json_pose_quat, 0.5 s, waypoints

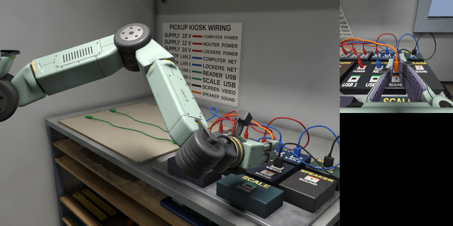R 667 -486 916, 97 0 -24, 0 -100 0, 10. Base. Camera 36 -839 1207, 65 71 -28, 74 -67 -1
{"arm": {"position": [0.667, -0.486, 0.916], "rotation": [0.001, -0.787, -0.001, -0.617], "gripper": 0.010}, "base": [0.000, 0.000, 0.000]}

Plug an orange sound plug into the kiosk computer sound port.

{"arm": {"position": [0.668, -0.488, 0.912], "rotation": [0.001, -0.780, -0.002, -0.626], "gripper": 0.001}}
